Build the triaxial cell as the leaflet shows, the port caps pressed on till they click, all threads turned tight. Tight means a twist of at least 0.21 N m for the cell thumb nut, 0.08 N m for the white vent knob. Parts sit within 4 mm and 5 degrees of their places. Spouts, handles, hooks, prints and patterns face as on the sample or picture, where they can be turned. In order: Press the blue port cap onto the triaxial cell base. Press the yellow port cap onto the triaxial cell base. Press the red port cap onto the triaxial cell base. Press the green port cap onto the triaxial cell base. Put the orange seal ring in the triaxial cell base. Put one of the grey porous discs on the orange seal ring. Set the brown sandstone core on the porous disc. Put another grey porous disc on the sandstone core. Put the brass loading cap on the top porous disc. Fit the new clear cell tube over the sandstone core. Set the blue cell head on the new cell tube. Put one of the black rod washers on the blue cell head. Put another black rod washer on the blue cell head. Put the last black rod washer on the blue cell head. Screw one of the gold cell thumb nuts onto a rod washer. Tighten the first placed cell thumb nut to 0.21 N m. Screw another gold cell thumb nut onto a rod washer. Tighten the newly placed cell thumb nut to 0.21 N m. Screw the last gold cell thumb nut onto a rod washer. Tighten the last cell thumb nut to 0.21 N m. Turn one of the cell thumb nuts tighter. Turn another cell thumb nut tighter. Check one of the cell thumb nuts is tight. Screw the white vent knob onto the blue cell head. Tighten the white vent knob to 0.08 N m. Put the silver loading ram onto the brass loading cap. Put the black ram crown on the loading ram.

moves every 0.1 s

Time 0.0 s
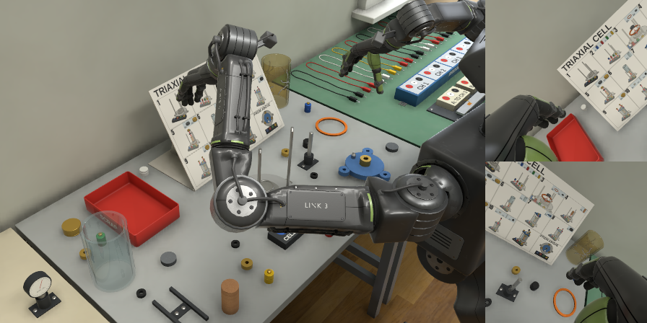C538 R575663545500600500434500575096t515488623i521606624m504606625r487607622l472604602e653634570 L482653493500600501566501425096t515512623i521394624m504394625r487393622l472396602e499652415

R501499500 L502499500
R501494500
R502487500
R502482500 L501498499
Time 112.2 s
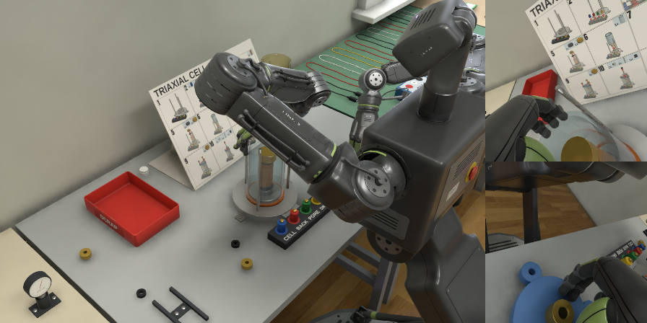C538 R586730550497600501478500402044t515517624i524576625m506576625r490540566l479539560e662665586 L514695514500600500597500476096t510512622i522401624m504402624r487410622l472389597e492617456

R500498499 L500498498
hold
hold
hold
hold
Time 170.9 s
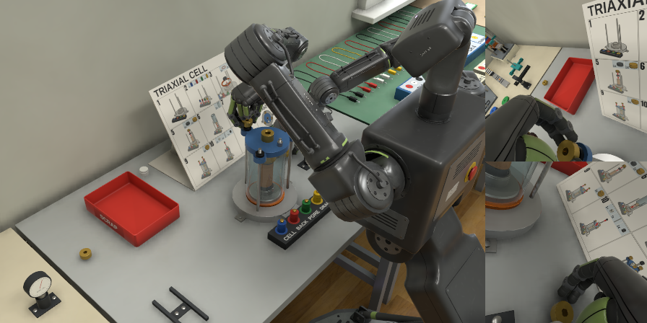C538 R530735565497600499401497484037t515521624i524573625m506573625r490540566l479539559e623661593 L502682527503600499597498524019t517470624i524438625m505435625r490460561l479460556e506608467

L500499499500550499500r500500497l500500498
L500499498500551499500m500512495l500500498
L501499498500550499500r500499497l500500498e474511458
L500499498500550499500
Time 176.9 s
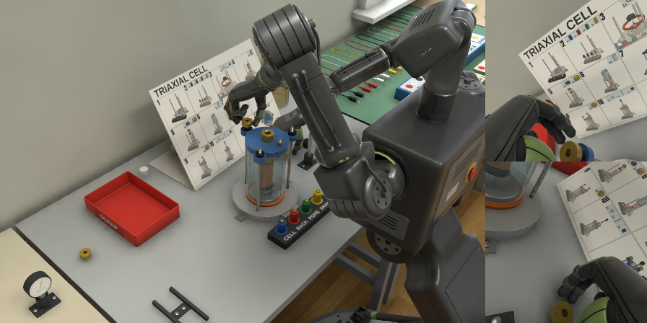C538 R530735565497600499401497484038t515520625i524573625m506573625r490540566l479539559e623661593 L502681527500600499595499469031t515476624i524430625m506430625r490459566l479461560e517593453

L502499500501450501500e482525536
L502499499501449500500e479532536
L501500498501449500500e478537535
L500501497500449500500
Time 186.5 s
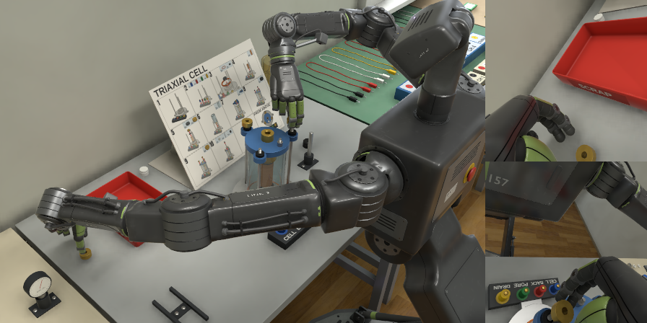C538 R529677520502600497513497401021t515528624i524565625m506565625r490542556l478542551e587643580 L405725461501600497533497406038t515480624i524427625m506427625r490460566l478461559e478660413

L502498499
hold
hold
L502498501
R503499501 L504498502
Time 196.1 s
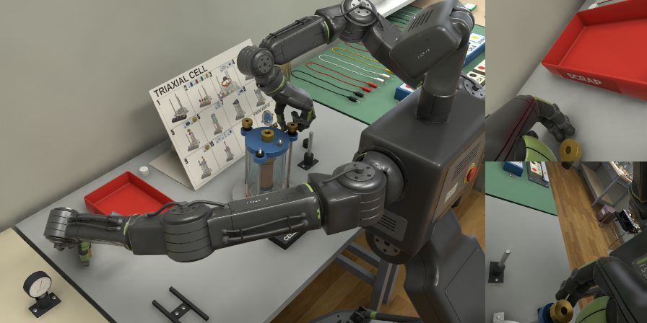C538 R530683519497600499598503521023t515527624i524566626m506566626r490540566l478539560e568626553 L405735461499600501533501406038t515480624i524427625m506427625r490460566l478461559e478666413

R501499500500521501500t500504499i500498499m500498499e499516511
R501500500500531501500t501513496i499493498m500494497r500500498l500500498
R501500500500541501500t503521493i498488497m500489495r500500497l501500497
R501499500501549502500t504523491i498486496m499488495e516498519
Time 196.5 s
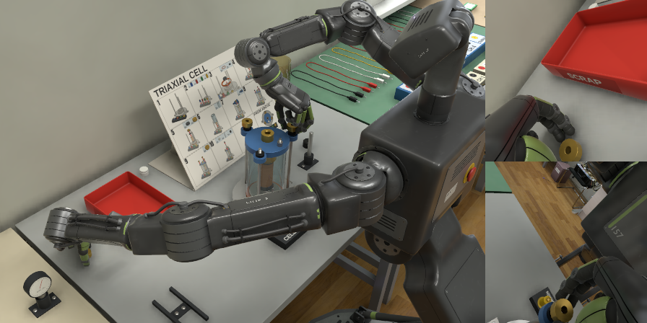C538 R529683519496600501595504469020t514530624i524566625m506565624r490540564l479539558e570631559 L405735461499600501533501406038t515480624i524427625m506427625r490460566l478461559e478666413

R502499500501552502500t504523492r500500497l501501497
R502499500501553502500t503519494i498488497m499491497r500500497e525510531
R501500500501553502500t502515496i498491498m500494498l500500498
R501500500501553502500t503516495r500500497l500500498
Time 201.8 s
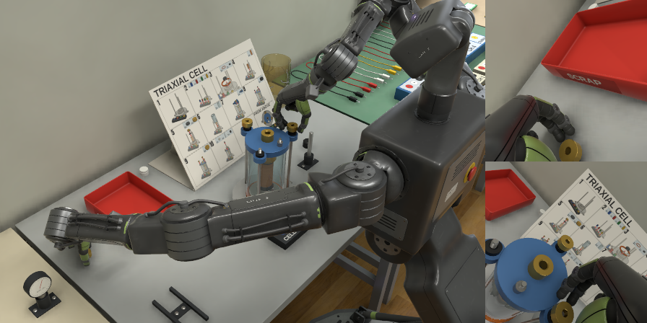C538 R530682519503600500408503538031t515524624i524570625m506570625r490539564l478539559e592620573 L405735461499600501533501406038t515480624i524427625m506427625r490460566l478461559e478666413

R502499500498448498500l501500501
R501499501499450499500r500501501
R501499500498452499500r500501501
R501499500498454499500
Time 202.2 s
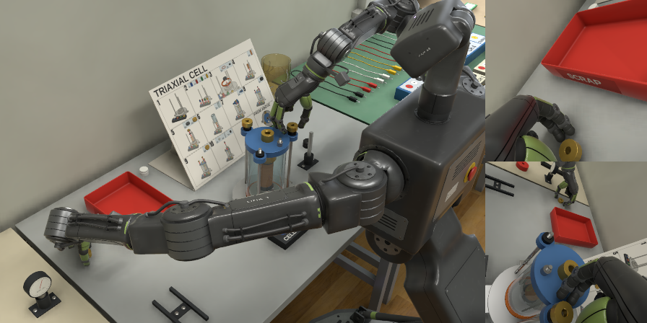C538 R529681520503600502406503466031t515524624i524570625m506570625r490540566l479539559e602634585 L405735461499600501533501406038t515480624i524427625m506427625r490460566l478461559e478666413

R501499500499454499500e496536509
R501500500499453499500e484543504
R501500501499451499500
R501500501499449499500
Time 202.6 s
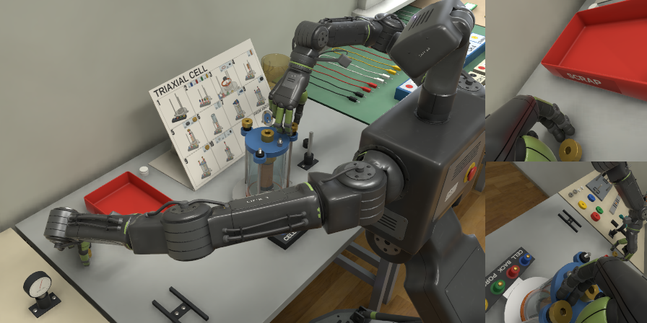C538 R529682521501600503450503413031t515524624i524570625m506570625r490540566l479539559e598650587 L405735461499600501533501406038t515480624i524427625m506427625r490460566l478461559e478666413

R502499500499447500500
R502499499499446500500
R502499500499446499500
R502499500499447499500e463493474
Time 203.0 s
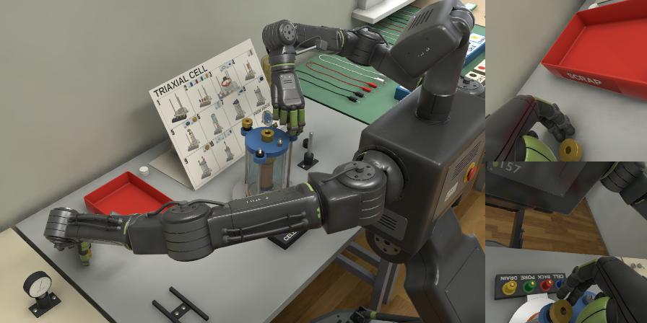C538 R529682520499600502528502404031t515524624i524570625m506570625r490540566l479539559e583657579 L405735461499600501533501406038t515480624i524427625m506427625r490460566l478461559e478666413

R502499500500447500500e470473474
R502499501500447500500e475460472
R502499501499447499500e477461469
R502499501499447499500e479465467
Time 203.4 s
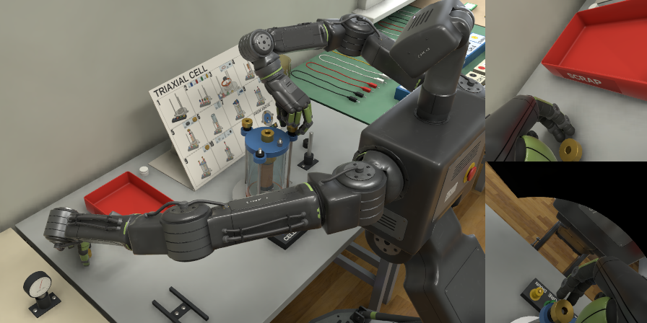C538 R529683520497600501589503454031t515524624i524570625m506570625r490540566l479539559e572643567 L405735461499600501533501406038t515480624i524427625m506427625r490460566l478461559e478666413

R502499500499447499500e484466467
R501499500499451499500
R501498501499459499500
R502498501499470499500
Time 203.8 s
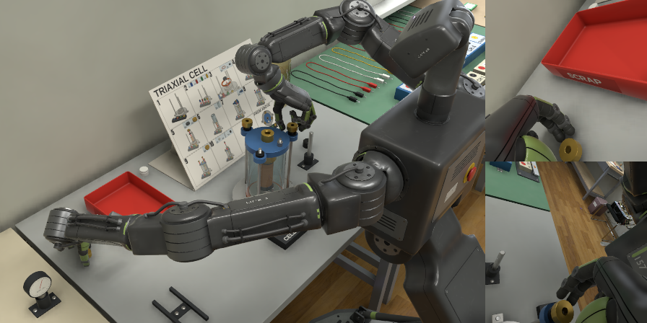C538 R529683520497600499598503520031t515524624i524570625m506570625r490540566l479539559e568628555 L405735461499600501533501406038t515480624i524427625m506427625r490460566l478461559e478666413

R502499500500485500500
R502500500500496500500
hold
hold
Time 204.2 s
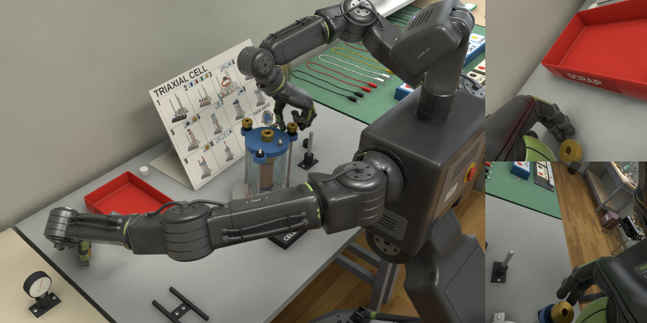C538 R530683520498600499596503528031t515524624i524570625m506570625r490540566l479539559e568626553 L405735461499600501533501406038t515480624i524427625m506427625r490460566l478461559e478666413

R501499499500501501500t500504500i500495500m500496500
R502499498500503501500
R502499499500507500500i500495500m500496500
R501499500500513500500t500503500i499500500m500496500e498510505
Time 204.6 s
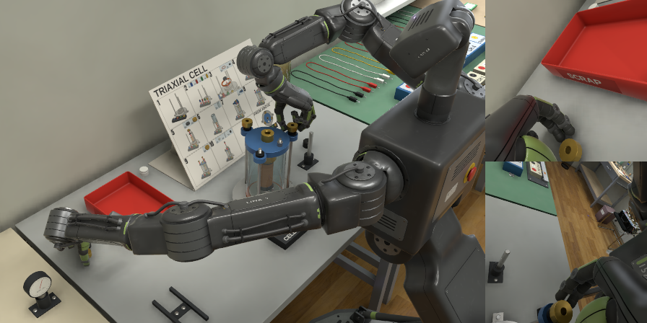C538 R530683519497600499598503520024t515527624i524566626m506566625r490540566l479539559e568626553 L405735461499600501533501406038t515480624i524427625m506427625r490460566l478461559e478666413

R501500500500521501500t500498500m500496500e499516511
R501500500501530502500t501502499i499497499m500498499
R501500500501541502500t502511497i499491498m500495497r500500498l500500498
R501499500501549502500t502521494i499488497m500491496r500500497e516499519
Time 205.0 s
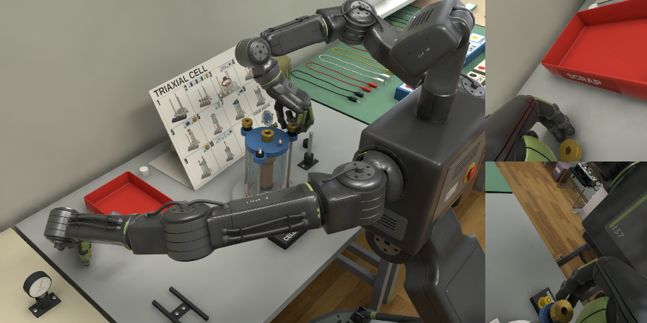C538 R529683519496600501595504469021t515529623i524565625m506565625r490540565l479539558e570631559 L405735461499600501533501406038t515480624i524427625m506427625r490460566l478461559e478666413

R501499500501553501500t502523493i498486496m500489495l501500497
R501499500501553502500r500500497e525506529
R501500500501553502500t503522493m499488496r500500497l501500498e529512532
R501500500501553502500l500500498
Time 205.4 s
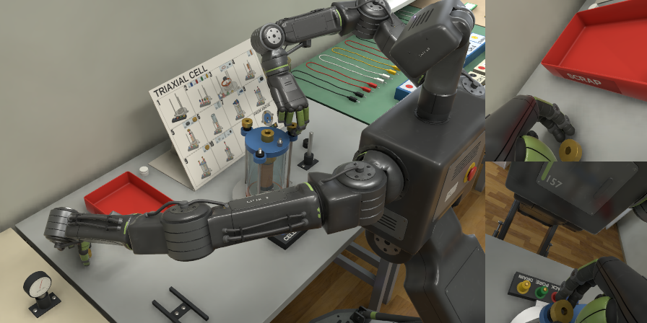C538 R529682520498600504543505410020t514529624i524564625m506564624r491540561l480539556e581632572 L405735461499600501533501406038t515480624i524427625m506427625r490460566l478461559e478666413

R500500500501554501500m499489496r499500497l500500498e537491521
R500500500501554501500
R500500501502554502500t503523492m500490496r500501497l500501498e539474507
R500500501502553502500e537463496
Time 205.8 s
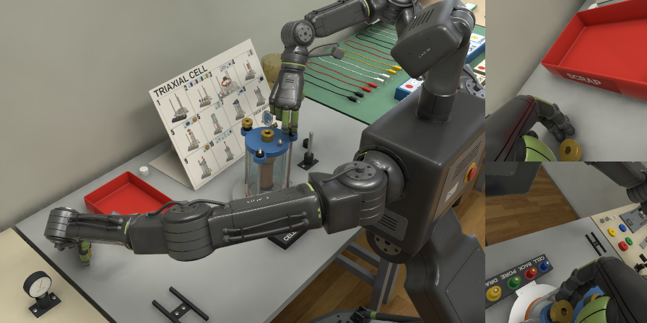C538 R529682520501600506464506407020t515529624i524564625m506564625r490540558l479540553e598625579 L405735461499600501533501406038t515480624i524427625m506427625r490460566l478461559e478666413

R500500501502553502500
R500500501501554502500r499501498l500501498e525442465
R500500501501554501500e517430438
R501500500501553501500
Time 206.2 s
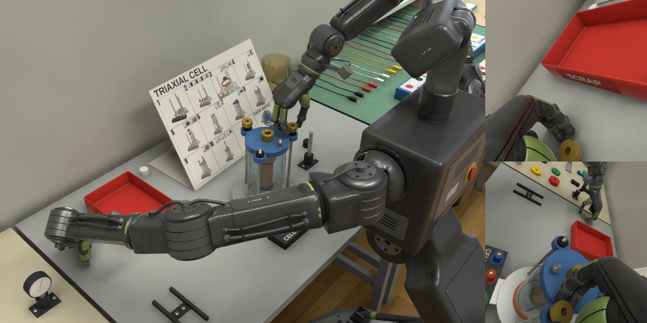C538 R529682520504600504409505460020t515529624i524564625m506563624r490541556l478541551e609601563 L405735461499600501533501406038t515480624i524427625m506427625r490460566l478461559e478666413

R501499501502552501500m500491497r500502499e500440385
R501498502502551502500e494460383
R501498502502542502500e494484421
R501499503501531502500e495497466
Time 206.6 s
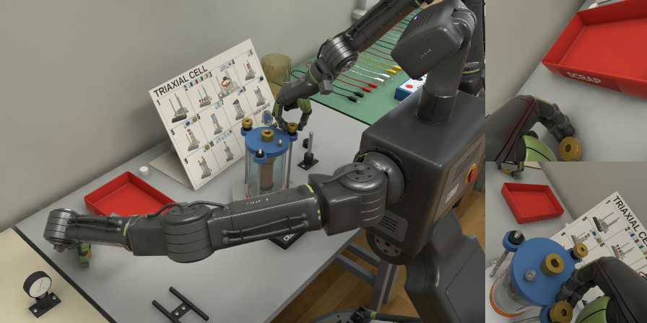C538 R530683520505600502403504524020t515529624i524564625m506564625r490543556l478541551e609583521 L405735460499600501533502406038t515480624i524427625m506427625r490460566l478461559e478666413

R501499503500526501500e495501488
R501498503501525501500e493501492
R501499502501531501500e488503491
R501499501501543501500e479506494
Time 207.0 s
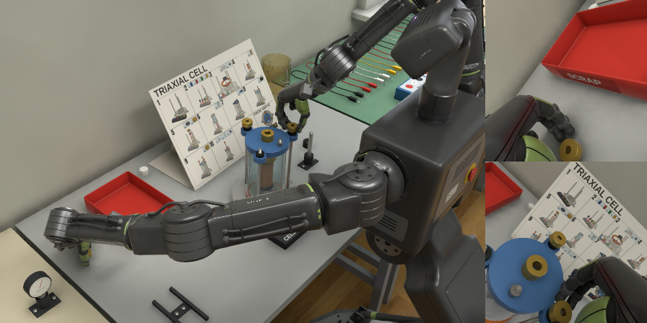C538 R530683520504600499423503564020t516528624i524564625m506563625r490543556l478541551e606584516 L405735461499600501533501406038t515480624i524427625m506427625r490460566l478461559e478666413

R501499501501551501500e470510503
R500499502501553501500e462515512
R500499502501554500500e458521519
R500499501501554500500e456526525
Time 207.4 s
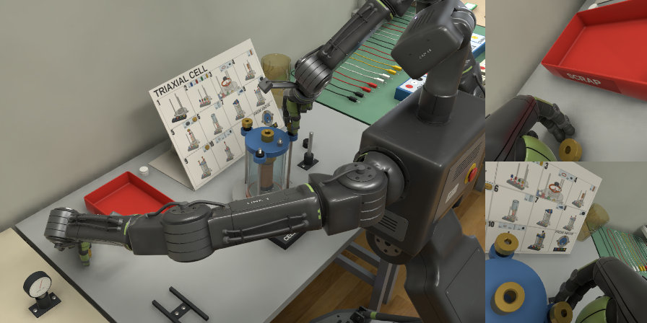C538 R529684519501600497492503600020t514528624i524562625m506563625r490543556l478541551e592589520 L405735461498600501533501406038t515480624i524427625m506427625r490460566l478461559e478666413

R500499501501554500500e457531529
R500500501501553500500t505525491e460535533
R501500501501548500500e467536533
R501500501500540500500e476531528
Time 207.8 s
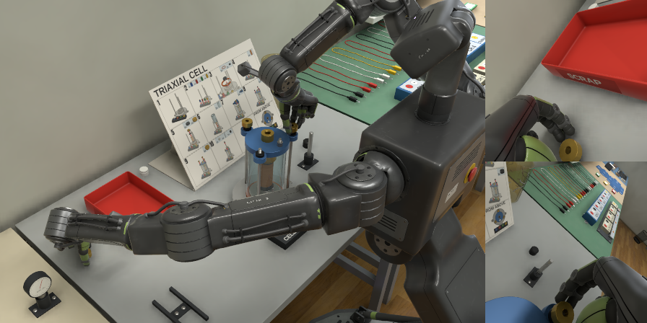C538 R529684520499600498562502578019t511529623i524562625m506564625r490543556l478541551e576603533 L405735461499600501533501406038t515480624i524427625m506427625r490460566l478461559e478666413

R501500501500527500500
R501499501500513500500
Rt509524492
hold
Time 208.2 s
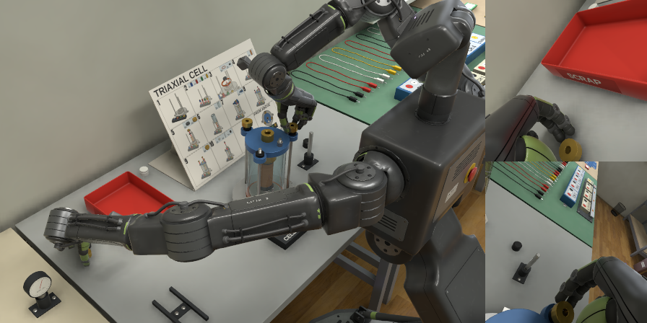C538 R529684520498600499575502566019t512529623i524563625m506564625r490543556l478541551e573607536 L405735461499600501533501406038t515480624i524427625m506427625r490460566l478461559e478666413

hold
R501499501500500500500
hold
Rt509524491
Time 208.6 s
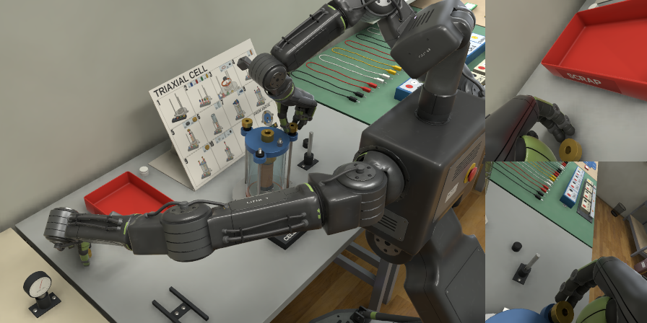C538 R529684519498600499575502566019t512529624i524563625m506564625r490543556l478541551e573607536 L405735461499600501533501406038t515480624i524427625m506427625r490460566l478461559e478666413

hold
Rt505515496i499493498m500494498
R501500502498499500500t500502500i500499500m500499500
R501500502498496500500t499498500i500501500m500502500e498506509
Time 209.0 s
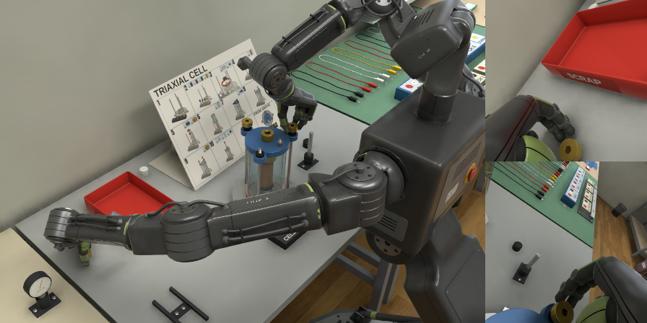C538 R529684520498600499574502567022t512528624i524564626m506565626r490543556l478541551e573607536 L405735461499600501533501406038t515480624i524427625m506427625r490460566l478461559e478666413

R501500501498491499500t499496500i500504500m500504500e497509513
R501500500498485499500t500496500i500505500m500505500e497511515
R502500499499476499500i500504500e497515521
R503499498499466499500t501499500m500502500r500499502l500499501e498519526
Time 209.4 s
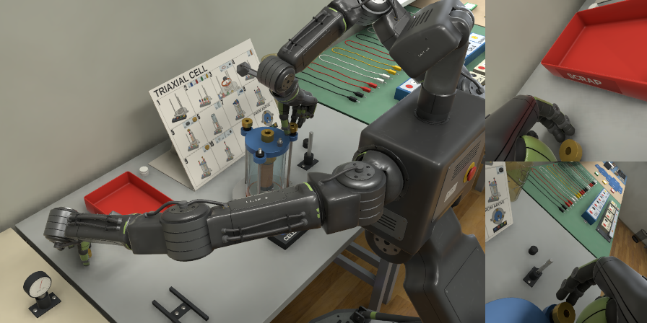C538 R529684520500600497552503586030t512524624i524569625m506570626r490543556l478541551e573611544 L405735461499600501533501406038t515480624i524427625m506427625r490460566l478461559e478666413

R502498499498456499500t502500500i500501500r500498504l500499503
R501499499498450499500r500499503l500499503
R502499499499447499500t502500501r500499506l501499505e518495518
R502499499499447499500r500499505
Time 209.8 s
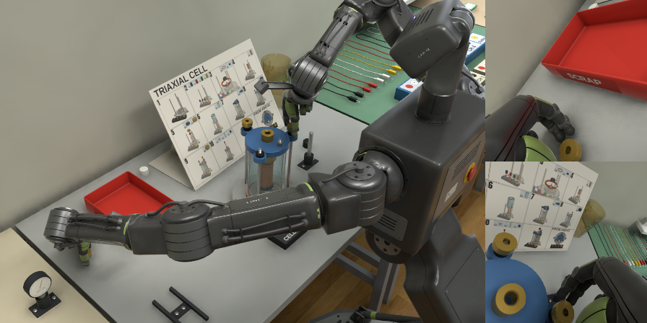C538 R530683519503600497478504597031t514524624i524569626m506570626r490541561l478540556e578613554 L405735461499600501533501406038t515480624i524427625m506427625r490460566l478461559e478666413

R502498500499447499500r500500504l500500503
R502499500499447499500r500500502l500500502
R502500500499447499500r500500502l500500502
R501500500499447499500
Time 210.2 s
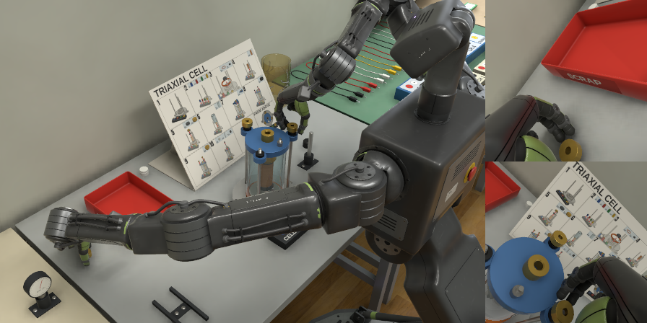C538 R530683519504600500414504551031t515524625i524569626m506570626r490541565l478539559e589618569 L405735461499600501533501406038t515480624i524427625m506427625r490460566l478461559e478666413

R501499500498447499500
R502499500498448499500r500500501
R502499500498451499500
R501499500498453499500
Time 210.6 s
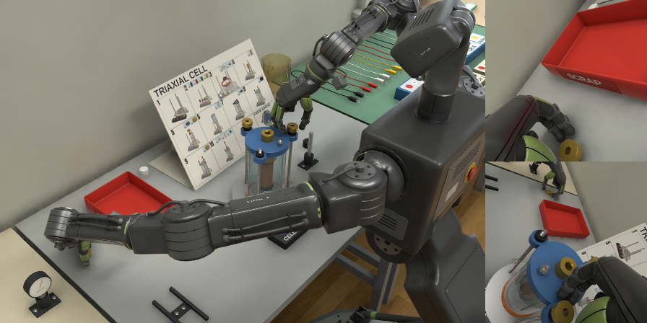C538 R530682520503600502403504478031t515524625i524569626m506570626r490541566l478540559e601632583 L405735461499600501533501406038t515480624i524427625m506427625r490460566l478461559e478666413

R501499500499453499500
R501500500499453499500e494539509
R501500500499452499500e482548504
R501500501499449499500
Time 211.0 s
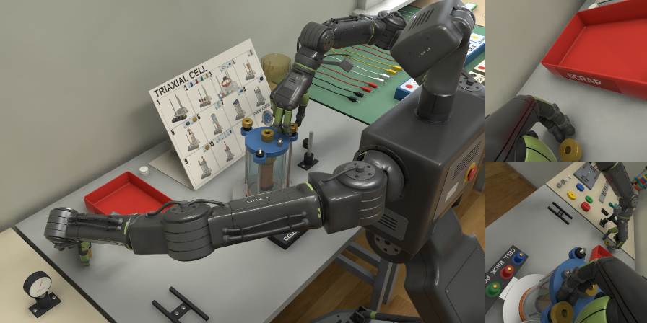C538 R529682520501600503440504420031t515524625i524569626m506570626r490541566l478540559e599648587 L405735461499600501533501406038t515480624i524427625m506427625r490460566l478461559e478666413

R502499501499446499500
R502499500499446500500
R502500499499446500500e464506480
R502499500499446499500
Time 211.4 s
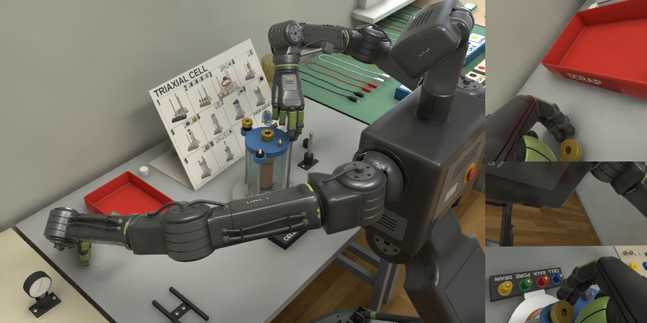C538 R530682520498600503517503401031t515524625i524569626m506570626r490541566l478540559e586656581 L405735461499600501533501406038t515480624i524427625m506427625r490460566l478461559e478666413

R502499500500446499500e467486475
R502499500500447499500e471468473
R501498501499447499500e475463471
R502499501499447499500e479463469
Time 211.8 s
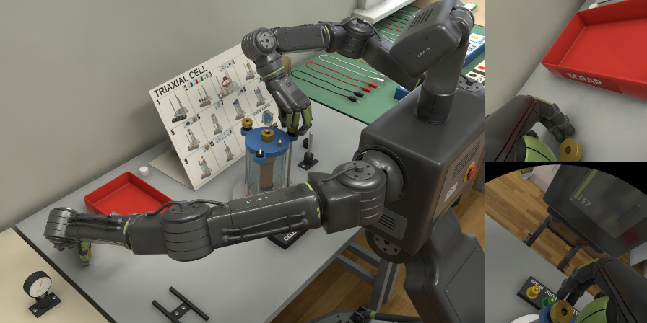C538 R530683520497600501583503444031t515524625i524569626m506570626r490541566l478540559e573646570 L405735461499600501533501406038t515480624i524427625m506427625r490460566l478461559e478666413

R502499500499447500500e483460467
R502499500499447499500e487464467
R501498501499453499500
R501499501499462499500
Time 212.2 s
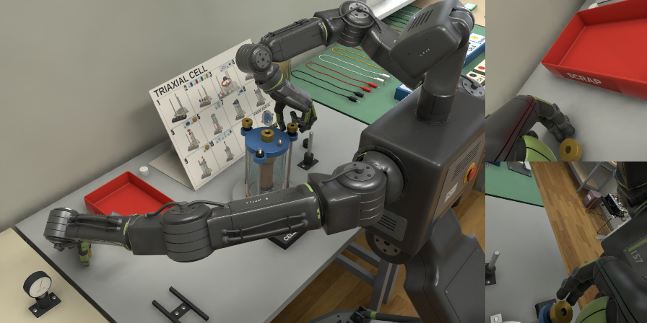C538 R530683519497600498599504515031t515524625i524569626m506570626r490541566l478540559e568631557 L405735461499600501533501406038t515480624i524427625m506427625r490460566l478461559e478666413

R502499501499476499500
hold
hold
R500500499500501501500t500504500i500497500m500497500
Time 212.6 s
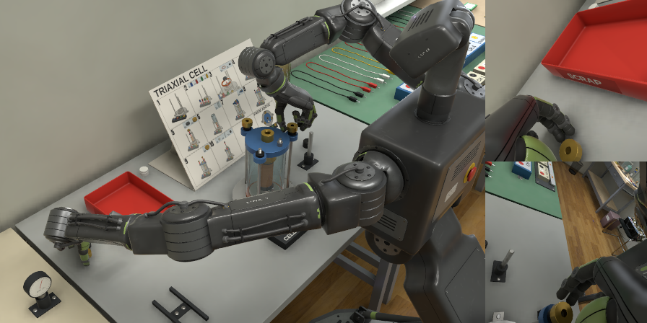C538 R530683520497600498596503529030t515524625i524569626m506570626r490541566l478540559e568627554 L405735461499600501533501406038t515480624i524427625m506427625r490460566l478461559e478666413

R500500498500503501500t500507500i500495500m500494500
R501499499500507500500i500494500
R501499500500512500500t500506500i500494500m500494500e499509505
R501499500500521501500t501508498i499496499m500496499e499515510
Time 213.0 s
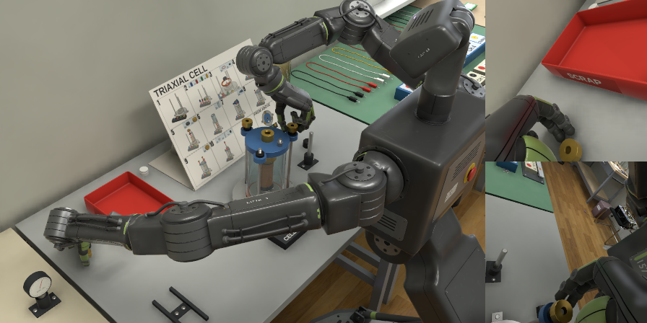C538 R530683519497600498599503515022t514528625i525565626m506565626r490541566l478540559e568628555 L405735461499600501533501406038t515480624i524427625m506427625r490460566l478461559e478666413

R501499500501530501500t503521492i498490496m500490495r500500498l501500498
R501500500501540501500t505533485i497483493m499485492r500500497
R501500500501548501500t506536484i497481493m499483492l501500497e515499518
R502499500501551501500r500500497
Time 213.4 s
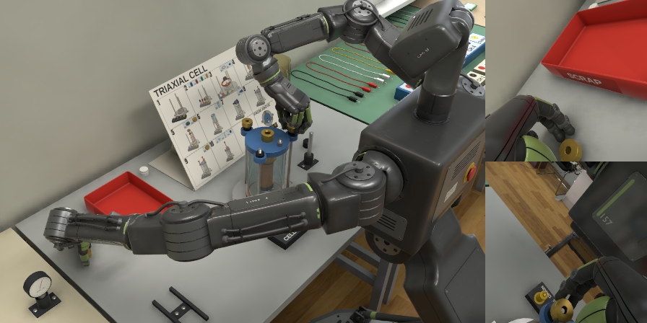C538 R529683520497600501588504453018t514531624i524565625m506564625r490540563l479540556e572631562 L405735461499600501533501406038t515480624i524427625m506427625r490460566l478461559e478666413

R502499499501551501500r500500497l500500498e524506528
R502499499501550502500l500500498e526514531
R501499500501550501500r500500497l500500498
R501499500501551501500e534494522
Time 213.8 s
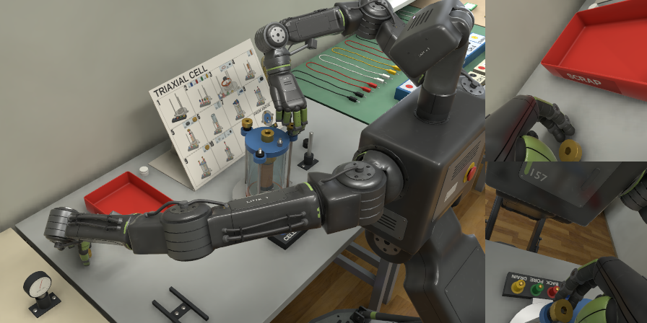C538 R529683520498600504530504405018t515530624i524564625m506563625r490540560l479540554e583634574 L405735461499600501533501406038t515480624i524427625m506427625r490460566l478461559e478666413

R501500500502552501500t505536483r500501497l500501498
R501500500501551501500e537478510
R501499500501551501500
R501500500501551501500r499501498l500501498e532462492
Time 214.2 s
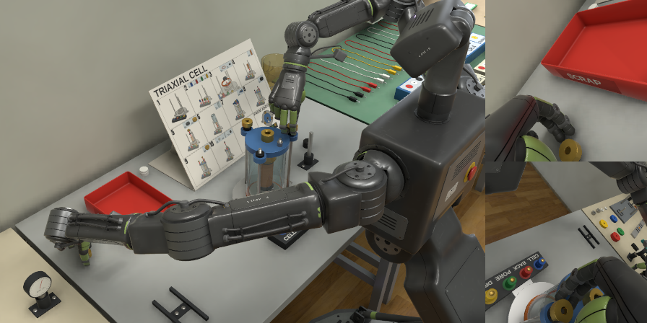C538 R529682521501600505455505411018t515530624i524564625m506563625r490541558l478541552e600624579 L405735461499600501533501406038t515480624i524427625m506427625r490460566l478461559e478666413

R500500500501551501500
R500500500502551501500e520439457
R500499500501551501500
R500499500501546501500
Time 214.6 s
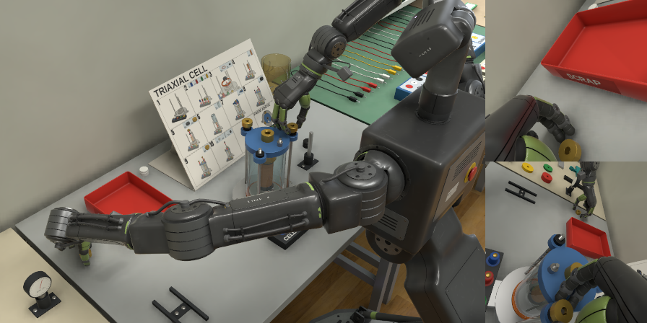C538 R529683520504600502407504464018t514530624i524564625m506563625r490542556l478541551e610599562 L405735461499600501533501406038t515480624i524427625m506427625r490460566l478461559e478666413

R500499501501539501500e498456426
R500499501501532501500e496472438
R500498501501527501500e495483450
R499498502501521500500
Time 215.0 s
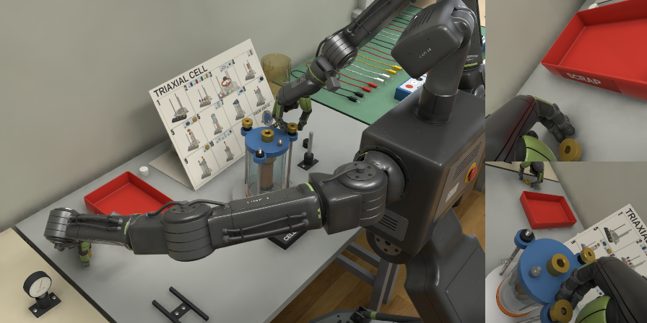C538 R530683520504600500400504508018t514530624i524564625m506563625r490542556l478541551e610585535 L405735461499600501533501406038t515480624i524427625m506427625r490460566l478461559e478666413

R499499502501516500500e495495472
R500498501501514500500e496497479
R500498501501514500500i496482493m500487494r500501500e496498484
R499499501501514500500e495499487
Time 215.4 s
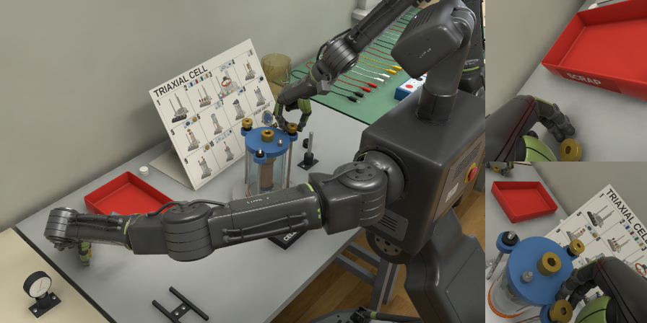C538 R530683520504600500404504529018t515530624i524564625m506563625r490542556l478541551e609583525 L405735461499600501533501406038t515480624i524427625m506427625r490460566l478461559e478666413

R499498501501514501500e495500490
R500498501501514500500
R500499502500514500500e494501496
R500499501500514500500e493502501
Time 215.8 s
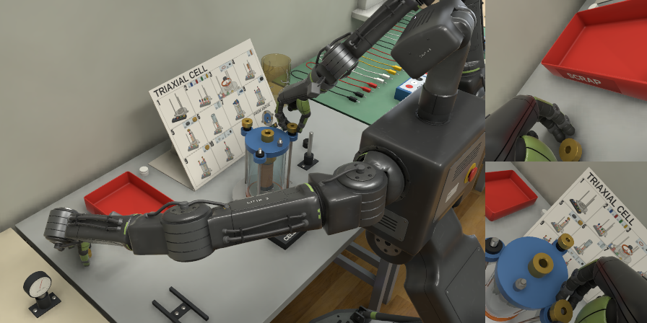C538 R530684520504600498412504548019t515530624i523565625m506563625r490543556l478541551e607583521 L405735461499600501533501406038t515480624i524427625m506427625r490460566l478461559e478666413

R500498501501514500500e492503502
R500499501501514500500e491503501
R500499502501514500500e491503503
R500499502501514500500e490504504
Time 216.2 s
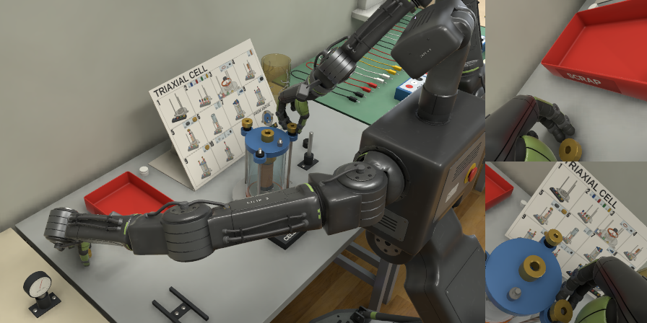C538 R530684519503600498424503565019t515530624i523564625m506562625r490543556l478541551e605584521 L405735461499600501533501406038t515480624i524427625m506427625r490460566l478461559e478666413

R500499502500514500500e489504505
R500499502500514500500e488504506
R500499502501514499500e487505506
R500499502501514499500e487506507
